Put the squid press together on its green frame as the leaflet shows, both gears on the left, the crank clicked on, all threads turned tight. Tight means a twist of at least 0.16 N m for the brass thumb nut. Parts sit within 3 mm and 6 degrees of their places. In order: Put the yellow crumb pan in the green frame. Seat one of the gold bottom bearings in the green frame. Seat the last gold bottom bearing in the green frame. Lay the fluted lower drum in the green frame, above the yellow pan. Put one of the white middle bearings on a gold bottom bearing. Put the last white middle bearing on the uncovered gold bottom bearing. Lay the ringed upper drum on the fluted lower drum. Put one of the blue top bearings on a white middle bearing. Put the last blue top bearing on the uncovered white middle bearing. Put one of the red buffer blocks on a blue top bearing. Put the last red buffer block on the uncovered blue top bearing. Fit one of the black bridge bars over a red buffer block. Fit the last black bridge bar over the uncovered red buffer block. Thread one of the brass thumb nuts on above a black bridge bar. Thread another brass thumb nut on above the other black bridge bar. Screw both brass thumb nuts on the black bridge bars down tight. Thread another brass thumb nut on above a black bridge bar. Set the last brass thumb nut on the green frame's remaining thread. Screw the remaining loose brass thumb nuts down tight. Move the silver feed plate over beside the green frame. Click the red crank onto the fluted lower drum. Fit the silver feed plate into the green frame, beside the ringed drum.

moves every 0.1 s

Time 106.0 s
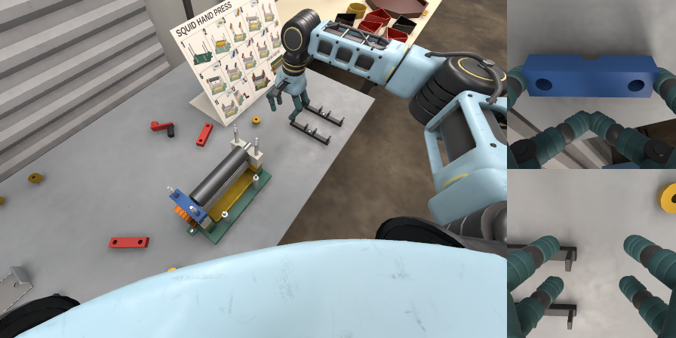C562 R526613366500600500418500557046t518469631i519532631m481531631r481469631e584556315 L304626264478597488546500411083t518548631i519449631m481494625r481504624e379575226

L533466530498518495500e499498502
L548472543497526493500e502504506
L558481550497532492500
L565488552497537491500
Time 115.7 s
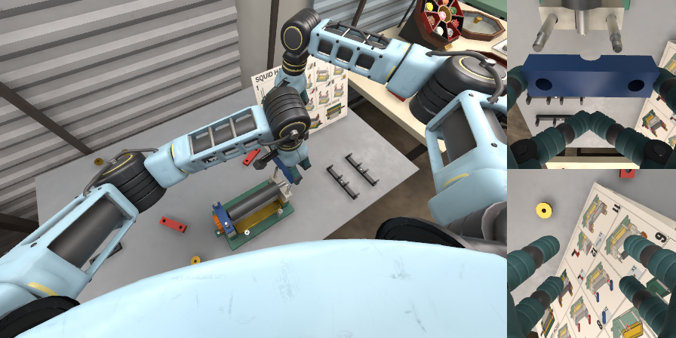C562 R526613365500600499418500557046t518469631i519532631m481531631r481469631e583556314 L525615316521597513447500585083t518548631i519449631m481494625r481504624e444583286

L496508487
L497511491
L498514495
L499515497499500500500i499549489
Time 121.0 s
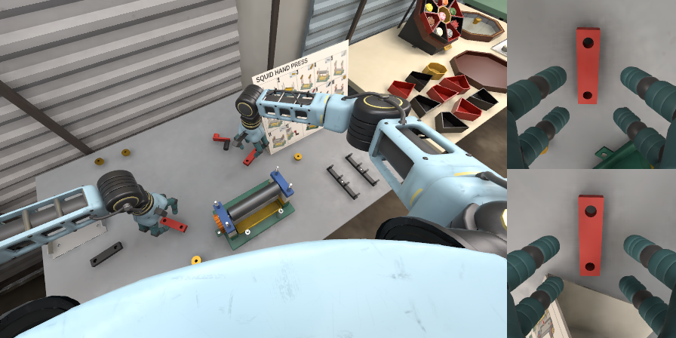C562 R499651354500600500417500556046t518469631i519532631m481531631r481468631e561574315 L432650287500600500533500594042t518530631i519472631m481472631r481528631e378570239

L500510493
Lm500498500r500502500
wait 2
L501499499
hold
R502500499
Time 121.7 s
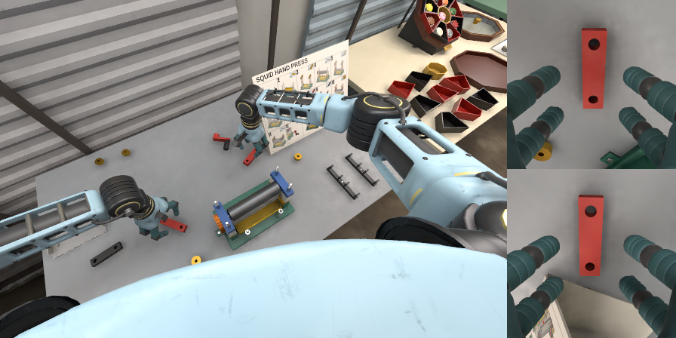C562 R499651354500600500417500556046t518469631i519532631m481531631r481468631e561574315 L432651286500600500534500594046t518531631i519469631m481469631r481531631e378571238

L501499499
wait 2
R501508499500501500500t500501500m500499500r500501500 L502508500t500499500i500502500m500502500r500498500
R501517499t500506499i500492499m500492499r500508499 L502517500t500494499i500509499m500509499r500491499
R501526499500502501500t500503500i500497500m500497500r500503500 L503526500499500501500t500497500i500503500m500503500r500497500
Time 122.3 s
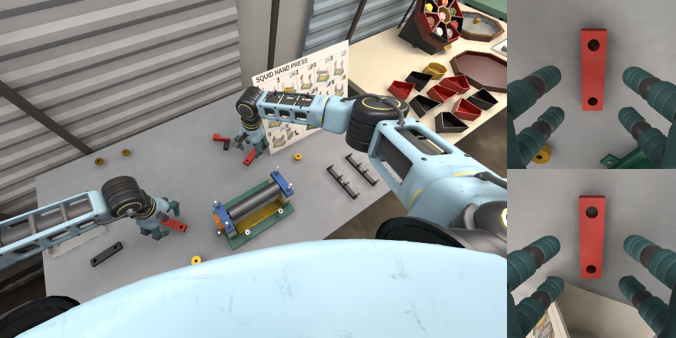C562 R499653354501600500418501557044t518470631i519531631m481530631r481470631e560575315 L432653286500600500534500594042t518530631i519471631m481471631r481529631e379572238

R501530499t500507498i500489498m500489498r500511498 L502530500t500491498i500513497m500513497r500487497
R501529499t500501501i500498501m500499501r500501501 L502528500t500500501i500501500m500501500r500499500e506511509
R501524498501501500500t500509498i500487497m500487497r500513497 L502524500t500492498i500512497m500512497r500488497
R501515498t500499501i500502501m500503501r500498501e493504498 L502515499t500502501i500496501m500496501r500504501
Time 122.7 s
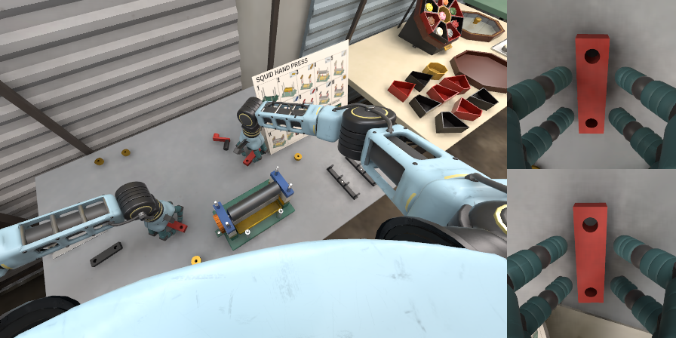C562 R499663354500600499419500558031t518476631i519523630m481523630r481477630e557579313 L433662286499600499534501594030t518524631i519479630m481478630r481522630e381576241

hold
R501502499 Lm500493502r500507502
Rt500505501i500496501m500497501r500503501 Lt500495500i500503501m500503501r500497501
Rt500511500i500490500m500490500r500510500 Lt500495500i500502500m500503500r500497500
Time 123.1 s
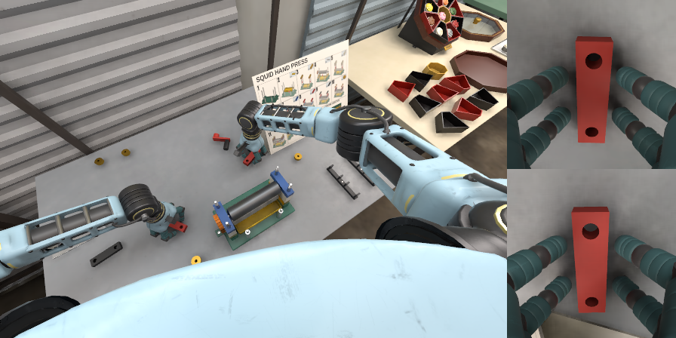C562 R499665354500600500419500558033t518475631i519524631m481525631r481476631e556579313 L433664286499600499534501594033t518525631i519476631m481475631r481525631e381577241

Rt500507498i500490497m500490497r500511497 Lt500492498i500511497m500512497r500488497
Rt500504500i500497500m500496500r500504500 Lt500496500i500504500m500504500r500495500
Rt500506498i500493498m500493498r500507498 Lt500496500i500504500m500504500r500496500
Rt500516494i500479491m500478491r500522491 Lt500496499i500506499m500507498r500493498
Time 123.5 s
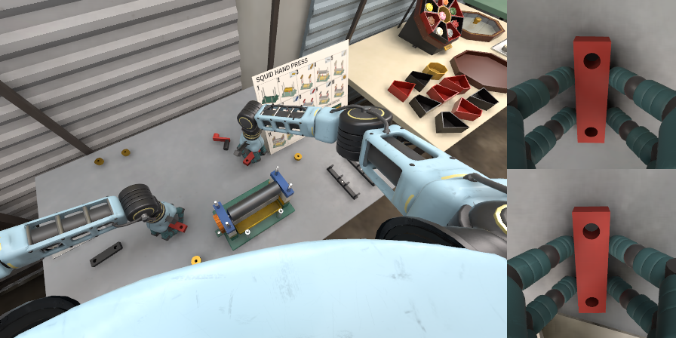C562 R499665354500600500419500558021t518482631i519519631m481519631r481482631e556579313 L433664286499600499534501594022t518519631i519481631m481481631r481519631e381577241

Rt500524488i500465481m500465481r500534481 Lt500486494i500521491m500522490r500478490
Rt500525487i500462478m500463478r500536478 Lt500478489i500534481m500534481r500466481
Ri500463478 Lt500477488i500535479m500535479r500465479
Lr500466480
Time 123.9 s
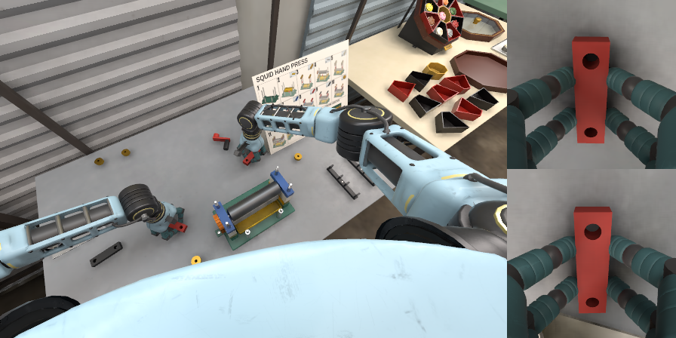C562 R499665354500600500419500558017t518484630i519518630m481517631r481484630e556579313 L433664286499600499534501594017t518516629i519483630m481483630r481516630e381577241

Lt500479489m500535479
Lt500479490
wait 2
R501488499500498500500 L501490500
R503474498500495500500 L503480502
R509453497500486500500 L513469511
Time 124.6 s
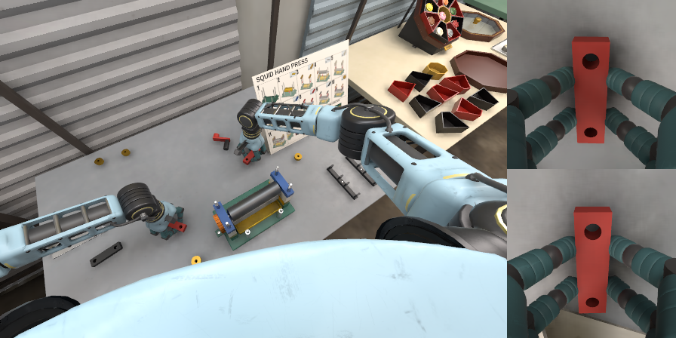C562 R499663354500600500418500558017t518484630i519518630m481517631r481484630e558578313 L433663286499600499534501594017t518516629i519483630m481483630r481516630e381576241

R517436495500476500500 L524462522
R525423497500464500500e542462508 L535461533
R532417499499455500500e543458505 L541464539
R538417507499450500500e539458502 L538473536
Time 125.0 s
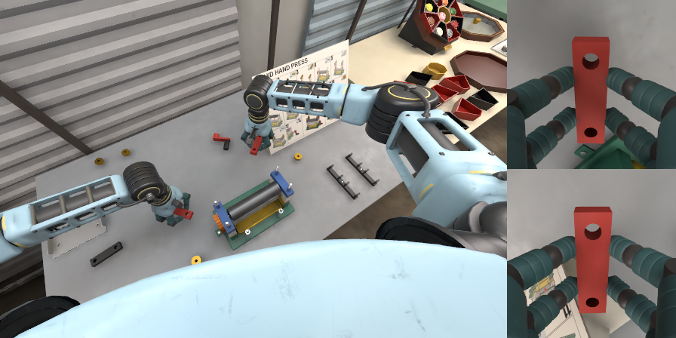C562 R506639354500600501403499526017t518484630i519518630m481517631r481484630e571567316 L442650296499600500534501594017t518516629i519483630m481483630r481516630e384577250

R541421516499448499500 L531482529
R543430531499449499500 L520490518
R542442542499453499500
R537459546499463499500
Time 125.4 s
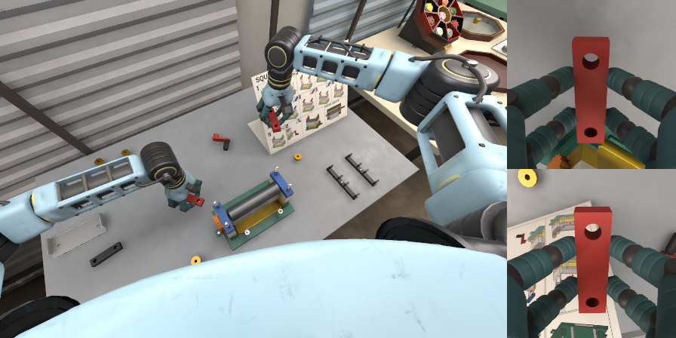C562 R519616362499600501404500470017t518484630i519518630m481517631r481484630e580556315 L450646303499600499534501594017t518516629i519483630m481483630r481516630e389579259

R529474542499473499500
R518486529500484499500
hold
R504497505
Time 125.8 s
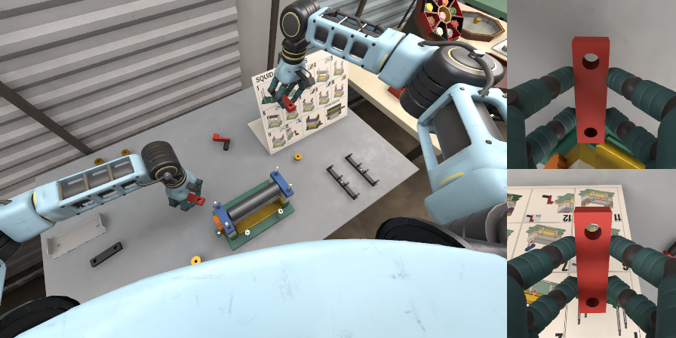C562 R526610373500600499414500449017t518484630i519518630m481517631r481484630e578553316 L450646303499600499534501594017t518516629i519483630m481483630r481516630e390579259

hold
hold
Rt500523489m500463477
hold
hold
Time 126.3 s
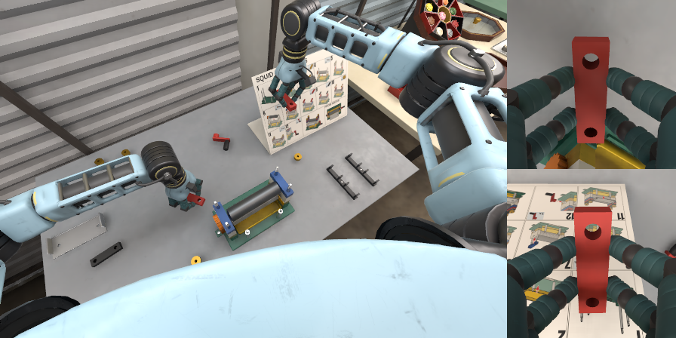C562 R526610374500600500414500448017t518484630i519518630m481517631r481484630e578553316 L450646303499600499534501594017t518516629i519483630m481483630r481516630e390579259

R499499499 L499500499
hold
hold
hold
hold
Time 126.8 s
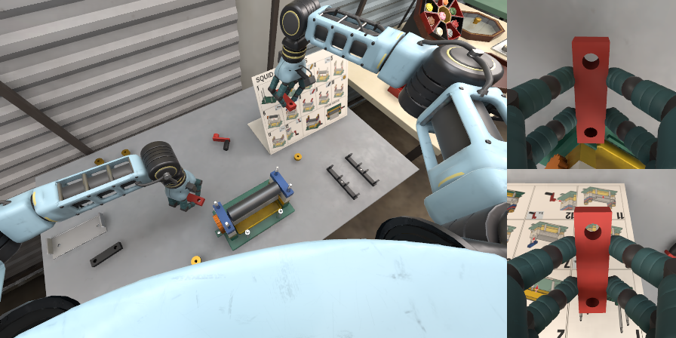C562 R526610374500600500414500448017t518484630i519518630m481517631r481484630e578553316 L450646303499600499534501594017t518516629i519483630m481483630r481516630e389579259

Lt500480491i500535479 B497501500
B489503500
R500499497 B476507500
B464510500
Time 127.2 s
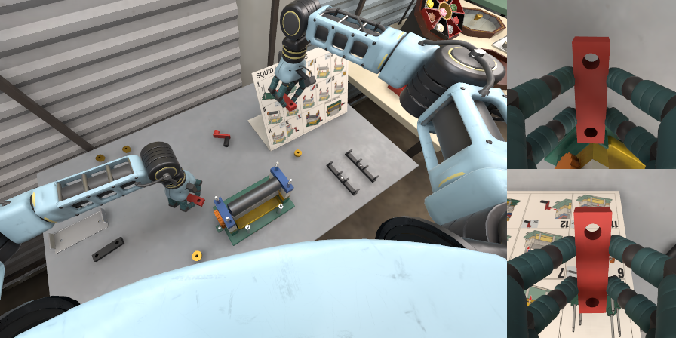C562 R526611372500600499414500448017t518484630i519518630m481517631r481484630e578553313 L450646302499600499534501594017t518516629i519483630m481483630r481516630e389579256

B455513500
B447515500
B442516499
B441516499
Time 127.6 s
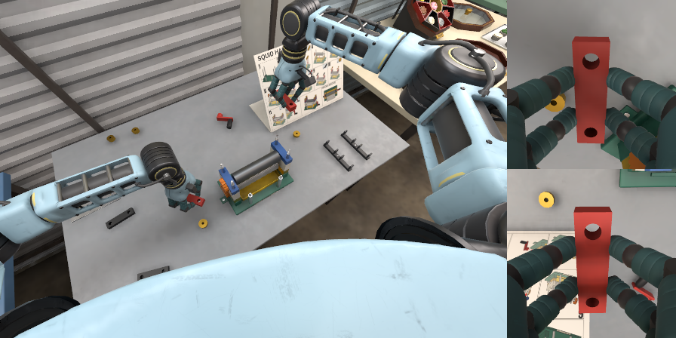C562 R526610373500600500414500448017t518484630i519518630m481517631r481484630e578553320 L450646303499600500534501594017t518516629i519483630m481483630r481516630e390579262

B442516500
B445516500
B451514500
B459511500
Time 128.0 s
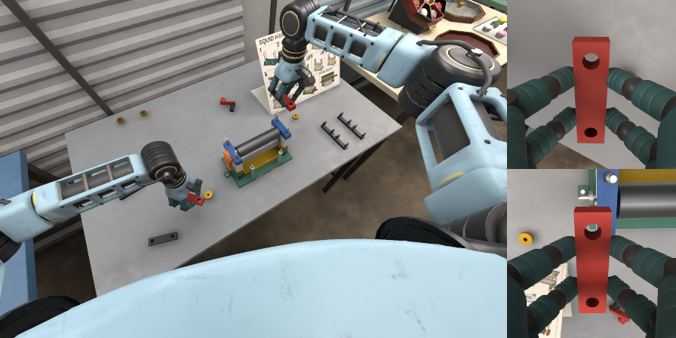C562 R526610374500600500414500448017t518484630i519518630m481517631r481484630e578553320 L450646304499600500534501594017t518516629i519483630m481483630r481516630e390579262

B470508500
B482505499
hold
hold
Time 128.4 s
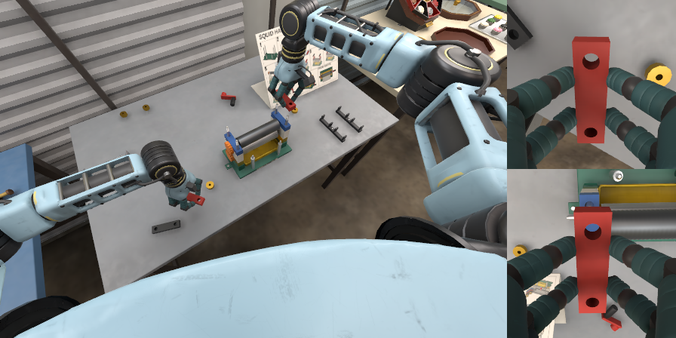C562 R526610375500600500414500448017t518484630i519518630m481517631r481484630e577553318 L450646304499600500534501594017t518516629i519483630m481483630r481516630e390579260

hold
hold
hold
hold
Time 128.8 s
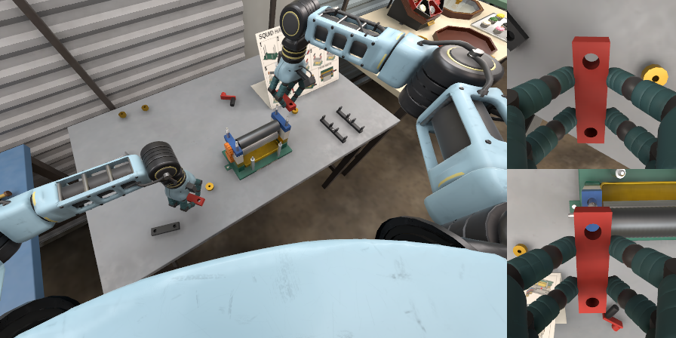C562 R526610373500600500414500448017t518484630i519518630m481517631r481484630e578553316 L450646303499600500534501594017t518516629i519483630m481483630r481516630e389579258

hold
hold
hold
Rt500522490i500463477
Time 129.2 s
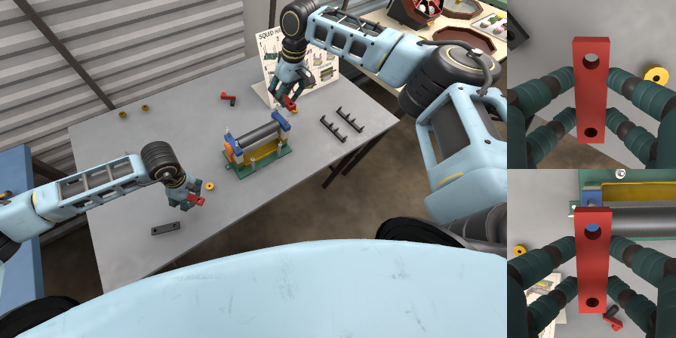C562 R526610374500600500414500448017t518484630i519518630m481517631r481484630e577553316 L450646303499600499534501594017t518516629i519483630m481483630r481516630e389579258

hold
hold
hold
R503505504 L506492508500503500500
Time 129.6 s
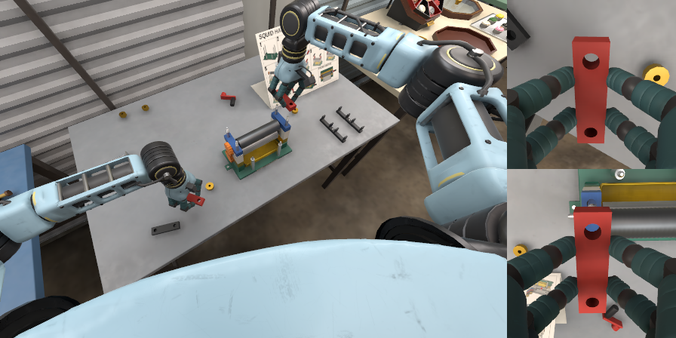C562 R526610374500600500414500448017t518484630i519518630m481517631r481484630e578553317 L450646303499600499534501594017t518516629i519483630m481483630r481516630e389579259

R505511509500499500500 L513483519500508500500
R506517513 L522470533500515500500
R507518513 L529459544500523500500
R505513509 L534451551501529500500
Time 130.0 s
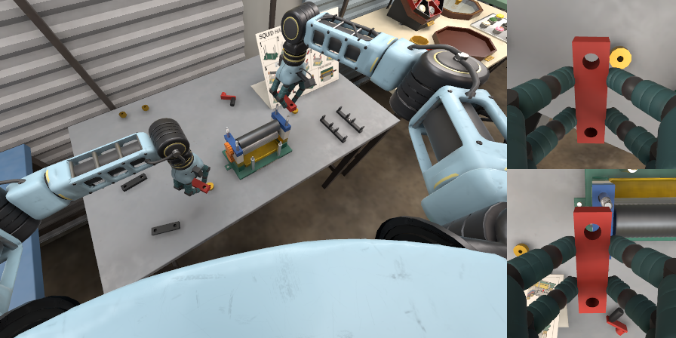C562 R528615378500600499415500448017t518484630i519518630m481517631r481484630e575555317 L457637314499600499550501586017t518516629i519483630m481483630r481516630e395578267

L537447555501533499500
L539448556501533499500
L538452555501531499500
L533463548501525500500
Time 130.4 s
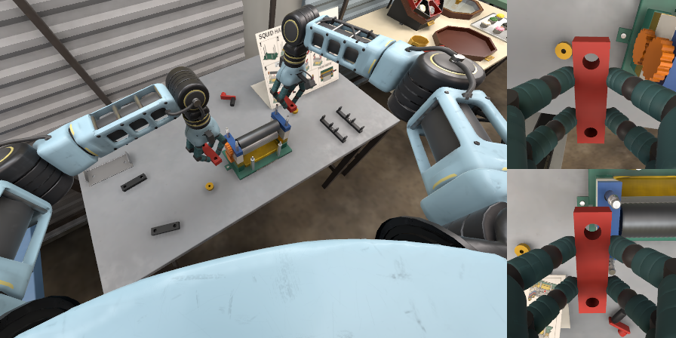C562 R528616378500600500415500448017t518484630i519518630m481517631r481484630e574556317 L469621333500600499578501563017t518516629i519483630m481483630r481516630e408570282

L527474539501518500500t500481492i500535478m500535478
L517485525501511500500
hold
hold
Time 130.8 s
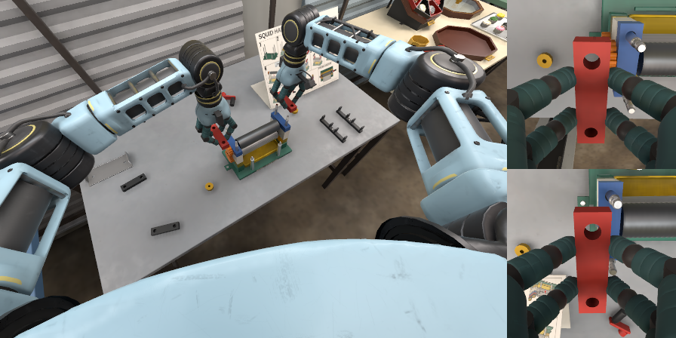C562 R528616378500600500415500448017t518484630i519518630m481517631r481484630e574556317 L474616341499600499585501553017t518517630i519483630m481483630r481517630e418565289

hold
hold
hold
hold
R496501490500499501500 L508501504
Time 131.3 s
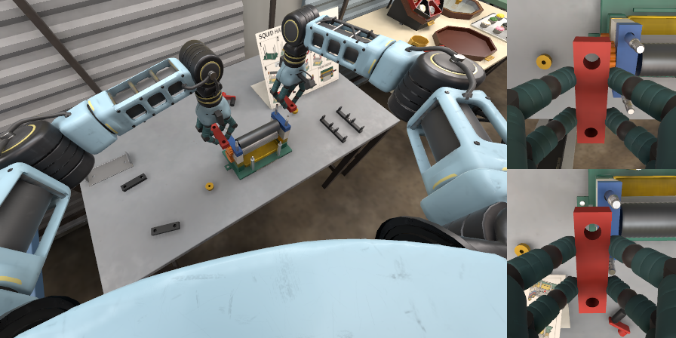C562 R528616378500600500415500448017t518484630i519518630m481517631r481484630e574556317 L474616341500600500585500553017t518517630i519483630m481483630r481517630e419565289

R493503483499499502500 L516503509
R493508482499499502500 L523504513500499500500
R495512487 L524506513
R497515492 L517509510
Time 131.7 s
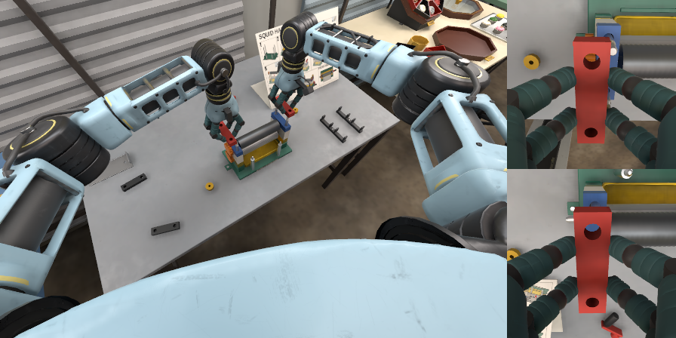C562 R526619374498600499415498447017t518484630i519518630m481517631r481484630e577557316 L480617345500600499585501553017t518517630i519483630m481483630r481517630e426565291

R498517496 L509513505
R499520498 L503515501
R498521498 L500517499
R499522498m500463476 L500519498
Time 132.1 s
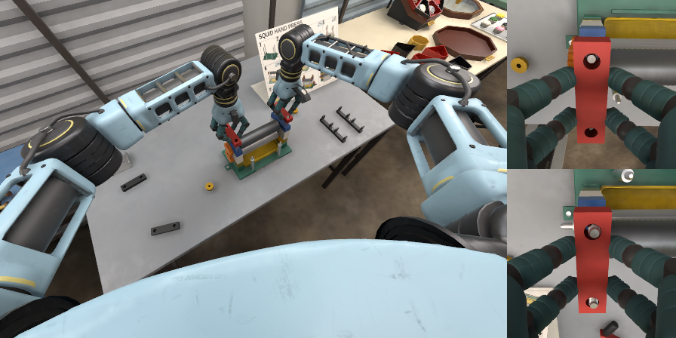C562 R526624373498600499415498447017t518484630i519518630m481517631r481484630e576560316 L483621347499600499585501553017t518517630i519483630m481483630r481517630e430566291

R500520498 L500521498
R500514498 L500520499
L499518499
L499513498
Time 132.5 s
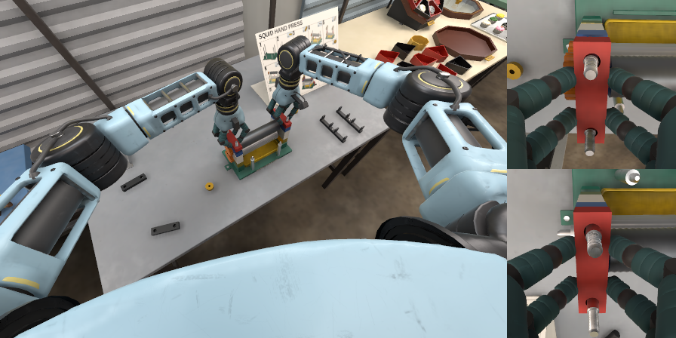C562 R526631373498600499415498447017t518484630i519517630m481517630r481484630e575563315 L483629347500600499585501553017t518517630i519483630m481483630r481517630e431569291

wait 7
R499499498
hold
hold
Rt500517494i500470485m500470484r500528486 Lt500485494i500527486m500527486r500473487
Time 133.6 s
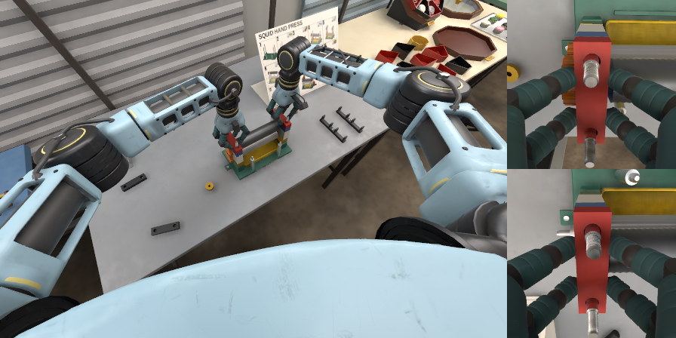C562 R526631373498600499415498447017t518484630i519517630m481517630r481484630e575563315 L483631347500600500585500553017t518517630i519483630m481483630r481517630e431570291

Rt500506498i500489496m500489496r500510496 Lt500495498i500510496m500510496r500490496
Rt500499500i500501500m500501500r500499500 Lt500501500i500499500m500499500r500501500
Rt500497500i500503500m500503500r500497500 Lt500503500i500497500m500497500r500503500
Rt500496500i500505500m500505500r500496500 Lt500504500i500496500m500496500r500504500
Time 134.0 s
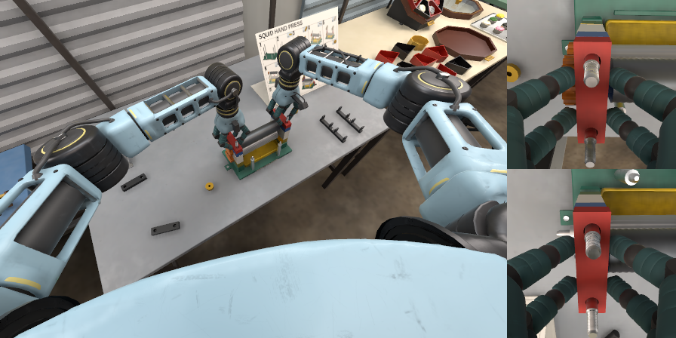C562 R526631373498600499415498447022t518482631i519520631m481519631r481481631e575563316 L483631347500600500585500553022t518519630i519481630m481481630r481519630e431570291

Rt500494500i500506500m500506500r500494500
Rt500494500r500494500
Rt500496500i500503500r500496500 Lt500502500i500498500m500497500r500503500
R500498498 L500497498t500502501i500497501m500497501
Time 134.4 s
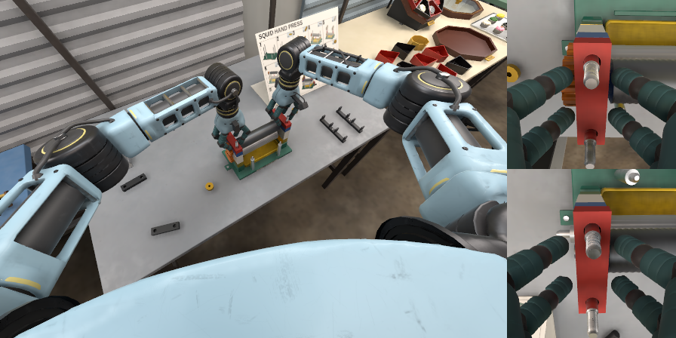C562 R526631373498600499415498447033t518475631i519525631m481525631r481475631e575563315 L483631347500600500585500553028t518522630i519478630m481478630r481522630e431570291

R500492499 L500490499t500502501r500503501
R500486499 L499479499t500502501i500497501m500498501
R500481499 L499460498
R500480498 L498444496500499499500t500502500i500498500m500498500r500502500
